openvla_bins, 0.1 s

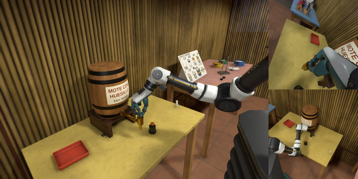R 32 125 812, 5 92 40, -96 15 -22, 2, tips 15 34 125, 24 48 125, 6 55 126, -10 40 60, -21 39 54. Base. Camera 621, -5 -92 -40

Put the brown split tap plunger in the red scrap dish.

127 121 125 128 128 128 0 128 128 128 129 129 129 128 128 128 128 128 128 128 128 128 128 128 128
